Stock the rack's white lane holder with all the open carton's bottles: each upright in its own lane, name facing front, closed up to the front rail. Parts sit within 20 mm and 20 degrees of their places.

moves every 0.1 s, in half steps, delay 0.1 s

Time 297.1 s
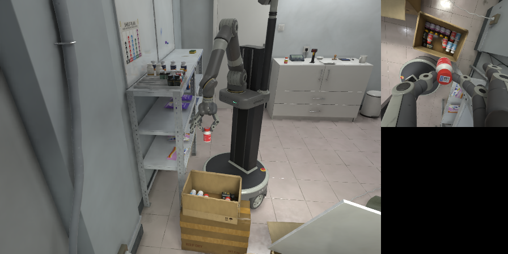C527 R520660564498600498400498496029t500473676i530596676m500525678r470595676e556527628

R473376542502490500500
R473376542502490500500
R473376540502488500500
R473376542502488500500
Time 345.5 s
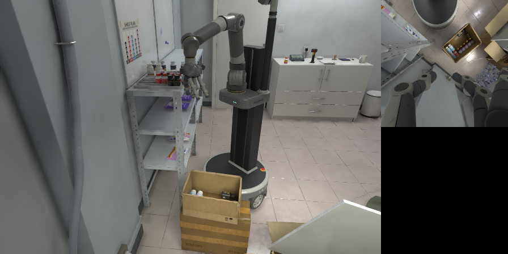C527 R498613571499600499555500417036t500469676i530624657m500529679r470625657e567521639

R529616460498478498500
R527618460498478498500
R525620460496478498500t500501500m500499499e485532439
R525620460496478500500
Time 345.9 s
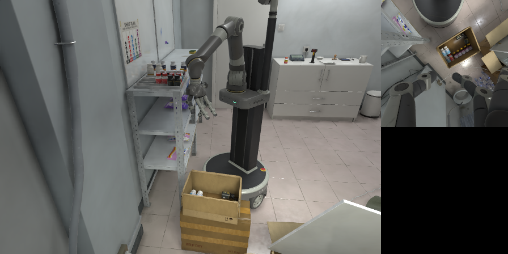C527 R505639561501600500569499427036t500469676i530624657m500529679r470625657e563526627

R527620462496478500500
R525620462496478498500
R525620462498478498500
R525620460498478500500
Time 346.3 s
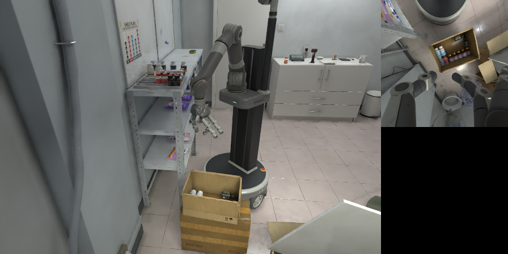C527 R511665552503600499580497440035t500470676i530624657m500528678r470625657e559535612

R527620460496480500500e477564436
R527618462496482498500e479568438
R527618460496480500500e477574442
R527620460496480500500e476580446
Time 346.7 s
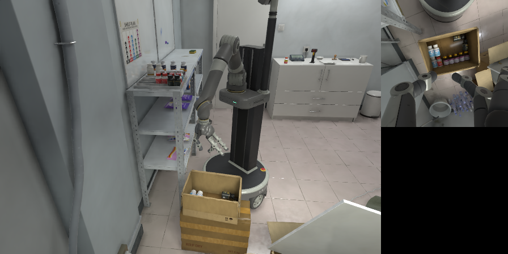C527 R518692543505600500588496453034t500470676i530624657m500528678r470625657e554550597

R527620462496480498500e478588448
R527620462496480498500
R525620462496482500500
R521616468496486500500
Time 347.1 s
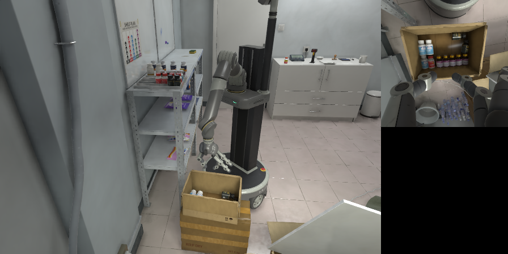C527 R524718534506600500594494467034t500470676i530624657m500528678r470625657e550569585

R516612475496488500500
R507602487
R500594494496498500500e489582483
R498590498
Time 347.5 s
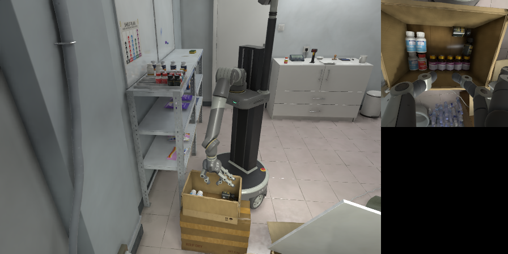C527 R529743529507600500597494476034t500470676i530624657m500528678r470625657e547591578

R496590500
R496588500
R496584500
R498574500
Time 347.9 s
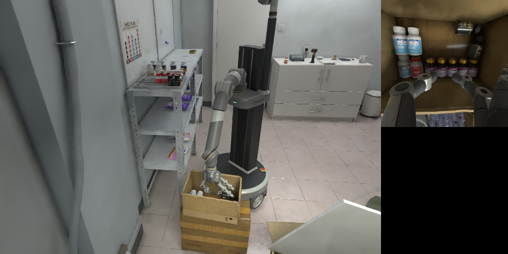C527 R529762529507600499597493476034t500470676i530624657m500528678r470625657e546609576

R498558502
R496532502
hold
R498500500
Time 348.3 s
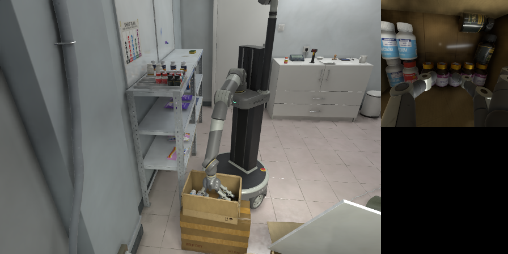C527 R528775529507600499597493476034t500470676i530624657m500528678r470625657e545621576

hold
R500504500
R500520500
R498540500500498500500
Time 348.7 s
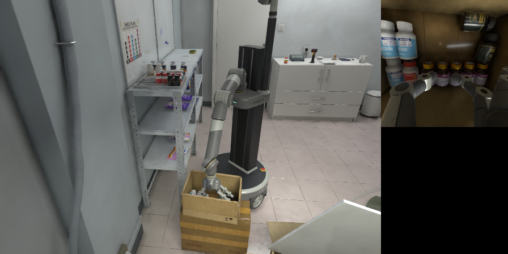C527 R528775529507600498597493476034t500470676i530624657m500528678r470625657e545622576

R498548498
R498546498
R498536500
R498526502
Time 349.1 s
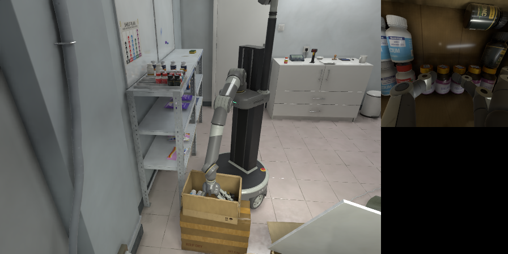C527 R528785528507600499597493477034t500470676i530624657m500528678r470625657e546633578

R500520500
R500518500
R502512500m500502501
Rm500504502
